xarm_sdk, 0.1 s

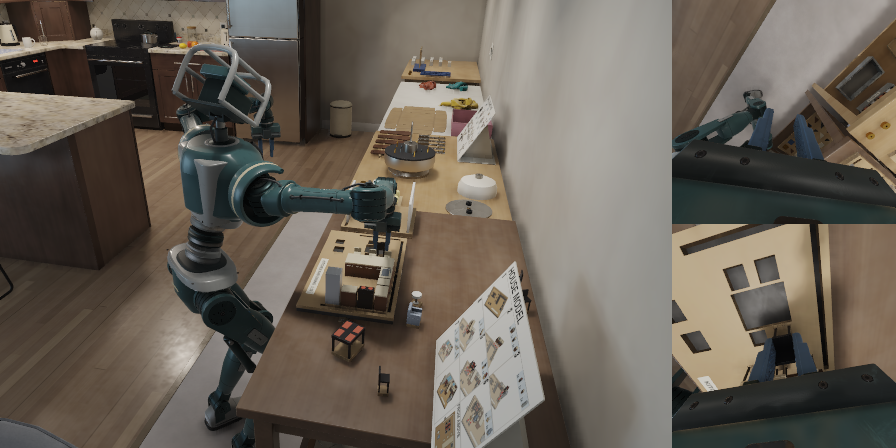R 414 -304 59, 0 0 -100, 69 -72 0, 24. L 350 361 188, 0 1 -100, 95 -32 -1, 30. Base. Camera -499 -1367 855, 51 73 -46, 83 -56 1
right.set_servo_cartesian([413.9, -303.6, 58.8, -179.9, 0.0, 43.9])
right.set_gripper_position(189)
left.set_servo_cartesian([349.8, 361.4, 187.9, -179.5, -0.7, 71.2])
left.set_gripper_position(231)
base.move(0.0, 0.0, 0.0)

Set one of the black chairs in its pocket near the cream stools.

right.set_servo_cartesian([413.9, -303.6, 57.8, -179.8, -0.1, 43.9])
right.set_gripper_position(282)
left.set_servo_cartesian([349.9, 361.1, 188.0, -179.5, -0.6, 71.2])
base.move(-0.1, 0.0, 0.0)
